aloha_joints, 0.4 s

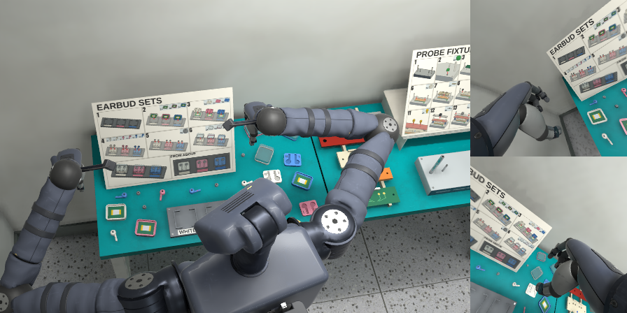R joints 87 55 -71 132 62 -101 83, 465 -204 310, 0 1 -100, 97 -23 0, 38, tips 15 10 125, 15 83 126, 6 44 74, -10 40 65, -21 39 59. L joints 47 58 -31 121 57 -90 37, 511 275 271, 0 0 -100, -99 12 0, 38, tips 15 -10 125, 15 -83 126, 6 -43 74, -10 -40 66, -21 -39 59. Torso joints 733. Base. Camera -299 273 1659, 44 -26 -86, -39 -92 7
[0.826, 1.007, -0.534, 2.116, 0.996, -1.569, 0.639, 0.39, 0.015, -0.010, 0.125, 0.015, -0.083, 0.126, 0.006, -0.043, 0.074, -0.010, -0.040, 0.066, -0.021, -0.039, 0.059, 1.516, 0.958, -1.231, 2.297, 1.086, -1.770, 1.444, 0.40, 0.015, 0.010, 0.125, 0.015, 0.083, 0.126, 0.006, 0.044, 0.074, -0.010, 0.040, 0.065, -0.021, 0.039, 0.059, 0.733, 0.000, 0.000, 0.000]

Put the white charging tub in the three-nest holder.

[0.600, 0.959, -0.589, 2.122, 0.816, -1.370, 0.607, 0.45, 0.015, -0.007, 0.125, 0.015, -0.087, 0.126, 0.006, -0.043, 0.075, -0.010, -0.040, 0.067, -0.021, -0.039, 0.059, 1.319, 1.151, -1.316, 2.395, 0.872, -1.669, 1.559, 0.45, 0.015, 0.007, 0.125, 0.015, 0.087, 0.126, 0.006, 0.044, 0.075, -0.010, 0.040, 0.066, -0.021, 0.039, 0.059, 0.732, 0.000, 0.000, 0.000]
